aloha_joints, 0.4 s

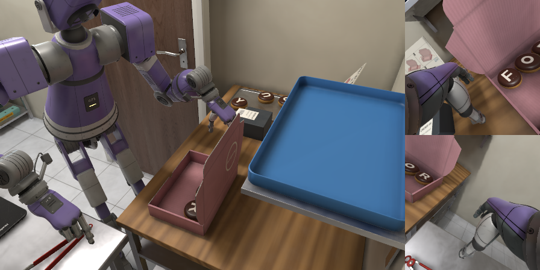R joints 36 73 -23 126 57 -59 25, 431 -267 155, 0 0 -100, 94 34 0, 58, tips 15 -3 125, 15 97 125, 6 43 74, -10 40 66. L joints 14 24 15 136 20 -94 18, 385 311 121, 0 -1 -100, -97 -23 0, 85, tips 15 4 124, 24 -97 125, 7 -97 125, -10 -40 66. Torso joints 468. Base. Camera 1008 -324 818, -60 51 -62, 68 73 -4
[0.240, 0.418, 0.263, 2.375, 0.347, -1.647, 0.312, 0.89, 0.015, 0.004, 0.124, 0.024, -0.097, 0.125, 0.007, -0.097, 0.125, -0.010, -0.040, 0.066, 0.628, 1.274, -0.410, 2.204, 0.998, -1.028, 0.440, 0.60, 0.015, -0.003, 0.125, 0.015, 0.097, 0.125, 0.006, 0.043, 0.074, -0.010, 0.040, 0.066, 0.468, 0.000, 0.000, 0.000]

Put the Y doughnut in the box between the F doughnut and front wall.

[0.024, 0.405, 0.664, 2.361, 0.474, -1.571, 0.253, 0.89, 0.015, 0.004, 0.124, 0.024, -0.096, 0.125, 0.007, -0.097, 0.125, -0.010, -0.040, 0.065, 0.628, 1.274, -0.411, 2.205, 0.997, -1.029, 0.440, 0.60, 0.015, -0.002, 0.125, 0.015, 0.096, 0.126, 0.006, 0.043, 0.074, -0.010, 0.040, 0.065, 0.468, 0.000, 0.000, 0.000]
